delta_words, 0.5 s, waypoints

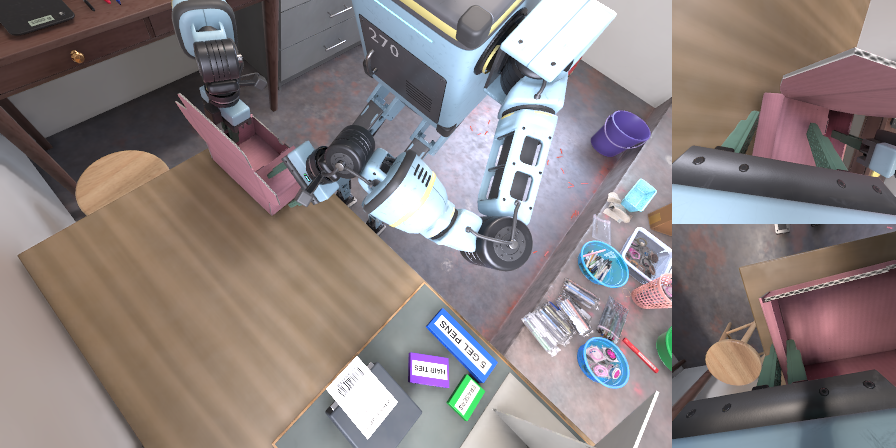R -165 644 545, -1 100 0, 73 0 -68, 9. L -26 604 381, -55 83 12, -63 -50 59, 67. Base. Camera 1448, 13 89 44, 99 -15 0

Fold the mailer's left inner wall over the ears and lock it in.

R down 2 tipaway 0 close 9 L left 10 down 38 away 14 tipnear 27 ccw 3 tipright 13 close 34 B500500500
